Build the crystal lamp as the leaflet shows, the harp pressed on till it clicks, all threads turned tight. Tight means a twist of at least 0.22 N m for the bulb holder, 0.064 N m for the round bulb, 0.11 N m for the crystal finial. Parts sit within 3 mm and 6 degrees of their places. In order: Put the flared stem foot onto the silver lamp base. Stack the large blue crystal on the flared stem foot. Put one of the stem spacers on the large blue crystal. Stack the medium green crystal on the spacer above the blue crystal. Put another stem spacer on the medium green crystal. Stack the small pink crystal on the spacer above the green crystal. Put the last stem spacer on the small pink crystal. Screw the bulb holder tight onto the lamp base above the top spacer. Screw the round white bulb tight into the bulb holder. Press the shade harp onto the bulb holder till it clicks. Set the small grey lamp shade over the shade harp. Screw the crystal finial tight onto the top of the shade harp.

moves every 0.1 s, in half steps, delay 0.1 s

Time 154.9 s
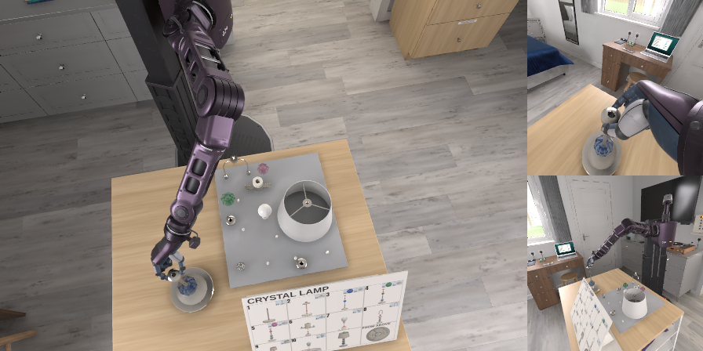C565 R436749300519586453407500464016t514519604i513559605m506537553r492535547l482535543e472670377

R501566502
R501572502
R500574504
R500572504
R500564504
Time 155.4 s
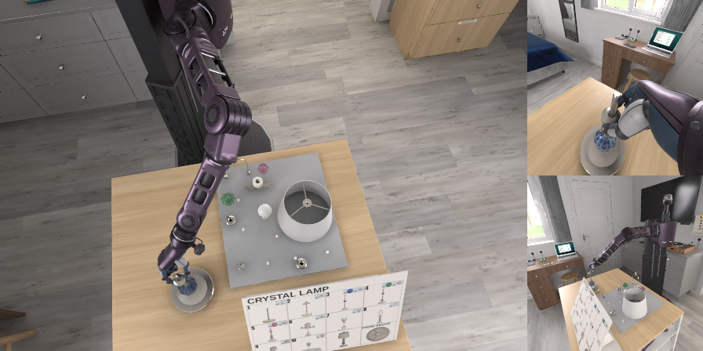C565 R436765300519586453407500464016t514519604i513559605m506537553r492535547l482535543e475686376

R499554503
R501546502
R501538502
R502526504
R502518504t501510498i501490498r500501500
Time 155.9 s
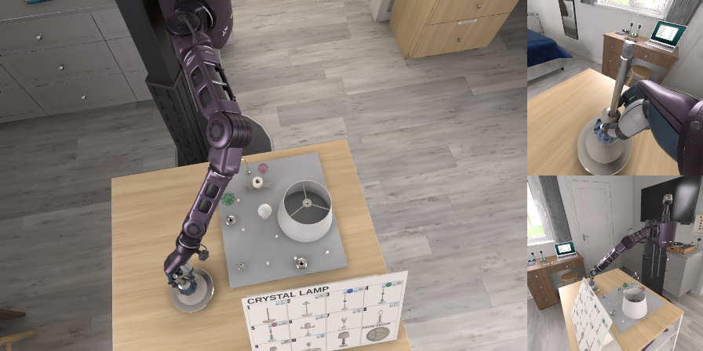C565 R436779300519586453407500464016t514519604i513559605m506537553r492535547l482535543e474700376

R502510504500498500500t500503499i500497499
Rt500499500i500501500r500499500
Rt500497500i500503500r500499500
Rt500495500i500505500
Rt499492500i500508500m500499504r500499503l500500502
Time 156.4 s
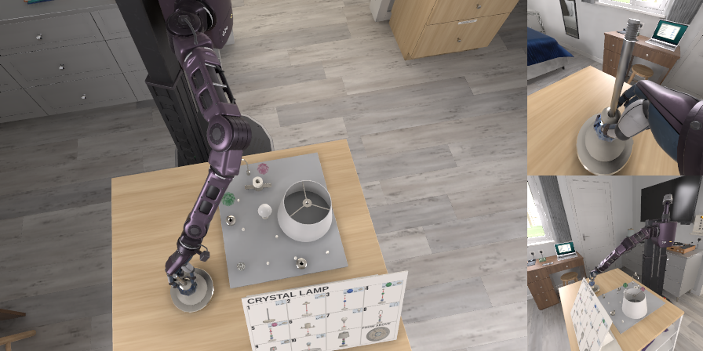C565 R436782300519586453407500463018t514518604i513560605m506537553r492535547l482535543e473702376

R499498503t499494500i500506500m500500505l500499502
Ri500503500m500500506r500499506l501498505
R497494508t500493500i500506500m500500505l500499503
R490482528500498500500t500490500i500510500m500500504
R484472550500494500500m500500503r500500502l500500501
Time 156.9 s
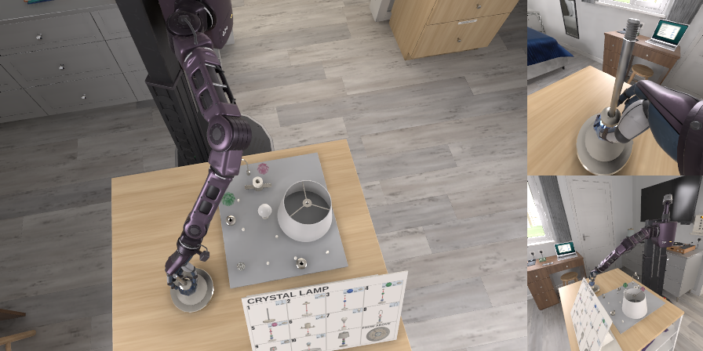C565 R435782300519586453407500463030t513510604i513569605m506537559r492534553l482533547e474702376

R482466572500484500500r500500502l500500501e560516536
R486472588500474500500l501500503e559534543
R495488599501468502500
R506504605501466502500
R513516607501466502500
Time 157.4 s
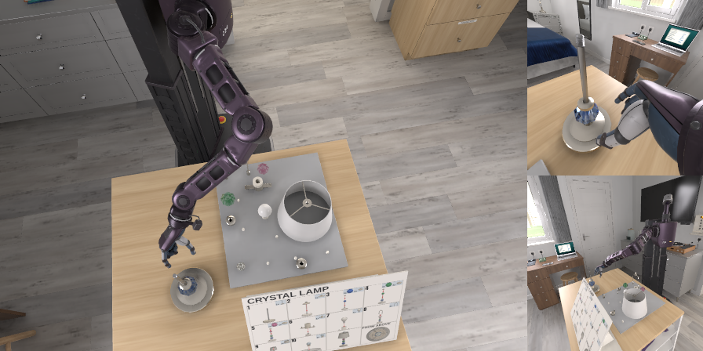C565 R433776319526587457415500448043t513501604i513578605m506537562r492534555l482533549e488709386

R519522606503466501500
R522526608503466501500e518562555
R526528606503464501500e514558555
R528528605503464501500e511558558
R528528601503468501500e508554562
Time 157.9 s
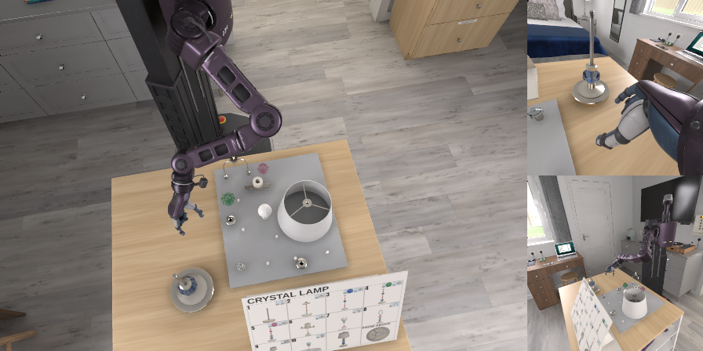C565 R438781347536587468434500425043t513501604i513578605m506537562r492534555l482533550e496725401

R525522583502474499500e505542554
R520518565500478500500e501542556
R519516557501480502500e486584614
R524518559501480502500e473598651
R529520562502480499500e471570635
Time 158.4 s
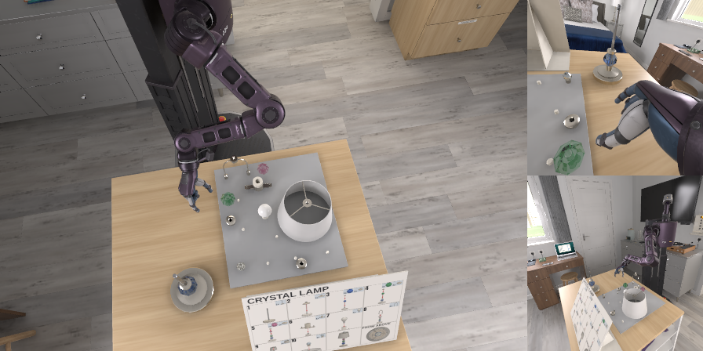C565 R444786367541588478454499411043t513501604i513578605m506537562r492534555l482533550e497740421

R526522548501482497500e485528575
R523522530500486500500e500504532
R514514514500492500500e506496509
hold
R501500502
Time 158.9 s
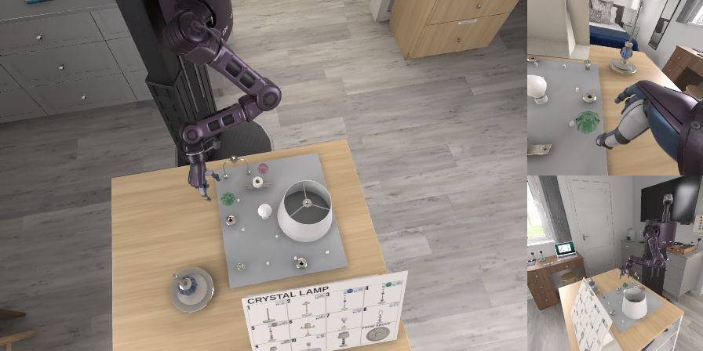C565 R450791377544589485467500406043t513501604i513578605m506537562r492534555l482533550e494749440

hold
R506506498t500502500i500498500
R522524491t500507501i500493501m500500499r500500499l500500499e521480483
R538540487t500502500i500499500m499500500r499500500l500499500e533464469
R540544488t500507500i500494500r500500499l500500499e532464468
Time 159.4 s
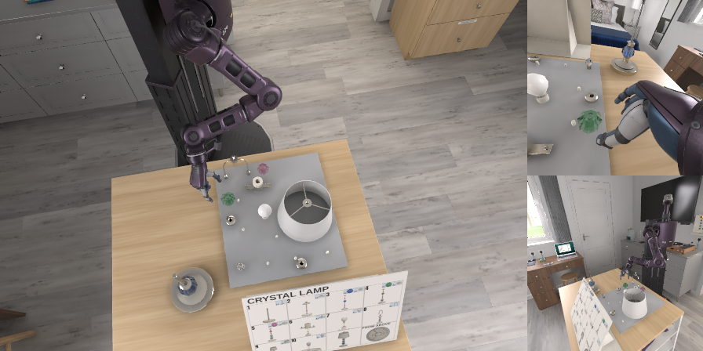C565 R452793376544588485467500406040t513503605i513575606m506537562r492534555l482533550e495747439

R535540490t500499500i500501500m500500501r500500501l500500501e523472471
R525534492i500501500e515478472
R516524496t500505500i500494500e510480472
R508512499500502500500t500510500i500490500e507484475
Ri500490500e505488481
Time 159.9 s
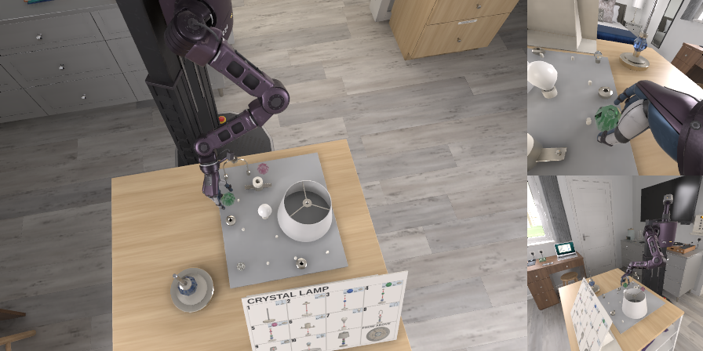C565 R460803373544588485467500406036t513506605i513573606m505537562r492534556l482533550e500740431

Rt500500499i500500499e503490481
Rt500504499i500496499m500500498r500500498l500500498
Rt501511498i501490498m500500497
R499500503t501513499i501488499r500500497l501500498
Rt501516498i501484498m500500497l501500498
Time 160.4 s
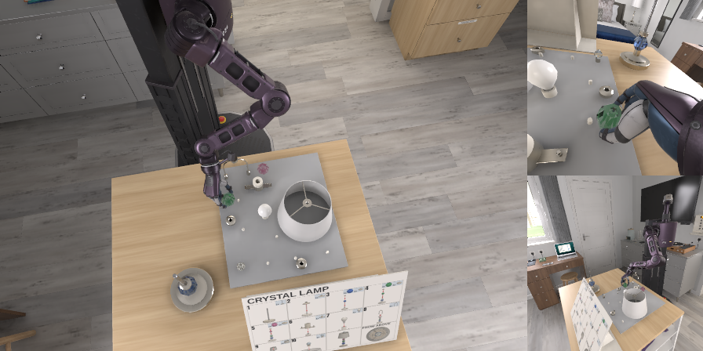C565 R461804373544588484466500406028t513511604i513566605m505537561r492534554l482533549e501738428

Rm500500497r500500498
R499490503t500516497i501484497r500500498l500500498e503494492
R499468503m500500497r500500498l500500498e511482489
R497444493500504500500r500500498e517470482
R488430470500512500500e518458465
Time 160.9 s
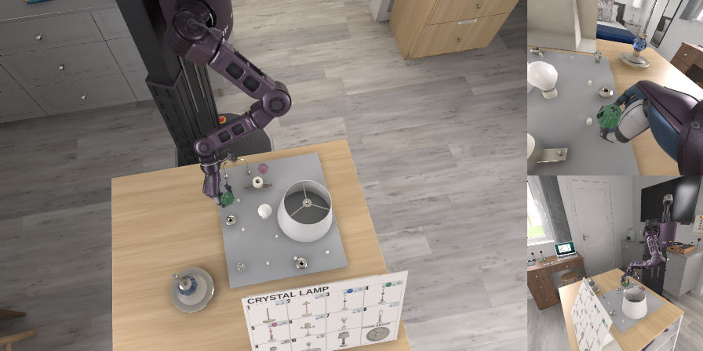C565 R460801373544589484466500406026t512512604i512566605m505537557r492533551l482533546e502737427

R478430446500520500500m500500498r500500498l500500498e512450443
R472436425500526500500e504446429
R467440414500528500500e497442424
R467442412500528500500t502516497m500501498r500501499l500501499e491438424
R468440411498528501500e489430429
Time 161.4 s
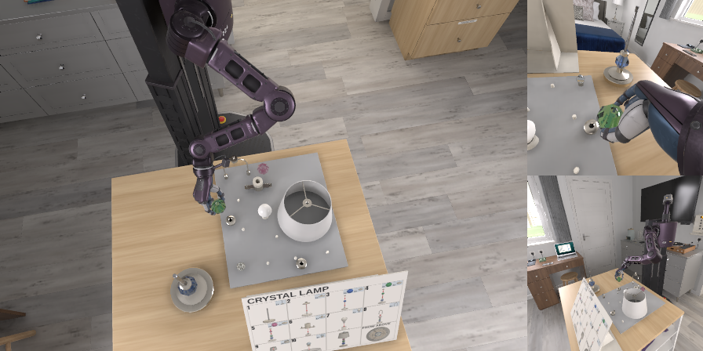C565 R455785358540589477450500414026t512512604i512565605m505537554r492533549l482533544e504724413

R474436414498528501500
R477432417500528500500
R480426420500528500500t501516498r499501499l500501499
R483422421498528501500
R484420422498528501500e475396459
